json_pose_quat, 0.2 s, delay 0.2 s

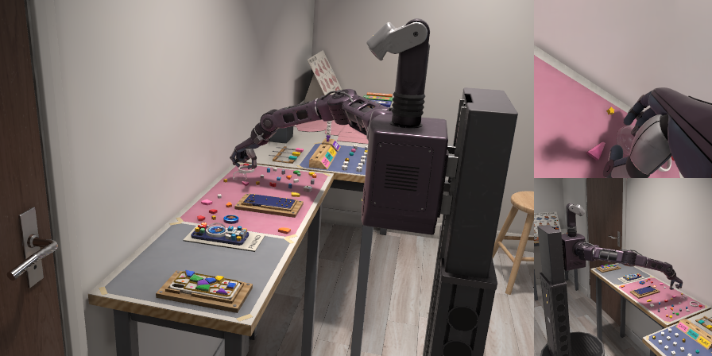R 572 -510 878, 0 0 -100, 98 -22 0, 18, tips 14 18 91, 14 60 92, 6 36 62, -8 34 55, -18 33 50. Base. Camera 28 1210 1500, 24 -91 -34, -96 -27 3
{"arm": {"position": [0.572, -0.510, 0.878], "rotation": [0.001, -0.781, -0.624, 0.002], "gripper": 0.018, "thumb": [0.014, 0.018, 0.091], "index": [0.014, 0.060, 0.092], "middle": [0.006, 0.036, 0.062], "ring": [-0.008, 0.034, 0.055], "little": [-0.018, 0.033, 0.050]}, "base": [0.000, 0.000, 0.000]}

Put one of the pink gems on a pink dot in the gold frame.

{"arm": {"position": [0.571, -0.510, 0.865], "thumb": [0.014, 0.017, 0.091], "index": [0.014, 0.061, 0.092], "little": [-0.018, 0.033, 0.049]}}
